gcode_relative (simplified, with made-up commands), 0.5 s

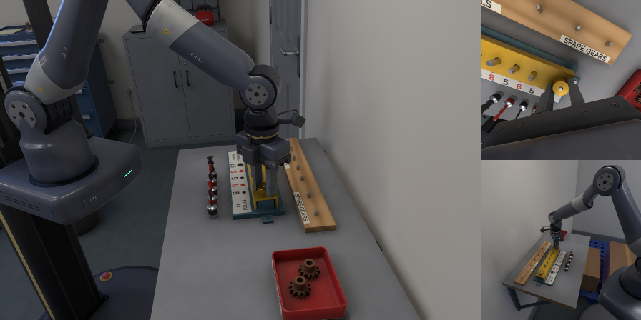R 556 105 62, 0 0 -100, 94 -35 0, 29. Base. Camera 815 -479 502, -41 76 -50, 90 44 -7

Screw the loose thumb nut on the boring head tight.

G91 G1 X-0.1 Y-0.7 Z0.0 A0.0 B0.0 C-22.7 S44.2
